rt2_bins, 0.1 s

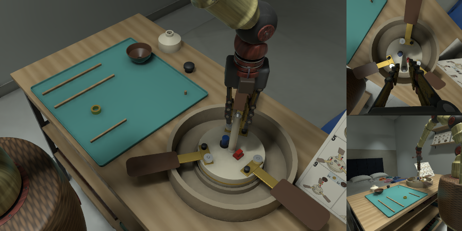R 617 -170 210, 0 0 -100, 73 -69 0, 28. Base. Camera 135 -542 868, 40 54 -74, 79 -61 -1

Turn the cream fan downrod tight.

0 128 128 128 128 128 171 200 128 128 128
